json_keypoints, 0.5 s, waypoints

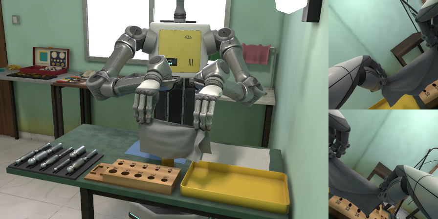R 772 -149 974, 35 -12 -93, 88 -29 37, 0, tips 17 41 134, 25 54 136, 7 57 136, -11 52 131. L 829 27 974, 37 -11 -92, -88 29 -38, 0, tips 20 -57 130, 25 -70 135, 6 -60 133, -11 -62 132. Base. Camera 1780 -116 1303, -96 3 -28, 2 100 2
{"right": {"points": [729.2, -133.9, 1085.8, 762.7, -145.7, 970.7, 780.4, -151.5, 978.2], "thumb": [17.0, 41.2, 134.5], "index": [25.2, 54.5, 135.6], "middle": [6.6, 57.2, 136.2], "ring": [-11.2, 51.6, 130.9]}, "left": {"points": [785.4, 40.6, 1084.7, 820.7, 29.7, 970.1, 838.2, 23.9, 977.8], "thumb": [20.0, -56.9, 129.8], "index": [24.6, -70.3, 135.0], "middle": [6.1, -60.1, 133.0], "ring": [-11.0, -62.3, 131.5]}, "base": [0.0, 0.0, 0.000]}

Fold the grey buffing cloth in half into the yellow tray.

{"right": {"points": [778.6, -60.1, 1079.1, 821.2, -73.8, 967.3, 838.2, -79.4, 976.2], "thumb": [18.3, 53.7, 130.3], "index": [23.5, 47.6, 132.9], "middle": [5.8, 52.1, 133.3], "ring": [-11.3, 52.4, 130.8]}, "left": {"points": [835.8, 116.0, 1078.0, 879.2, 101.7, 966.6, 896.1, 96.1, 975.7], "thumb": [22.9, -83.3, 112.6], "index": [21.9, -47.2, 126.2], "middle": [5.4, -53.4, 129.5], "ring": [-11.0, -62.2, 131.5]}, "base": [-0.1, 0.0, 0.000]}
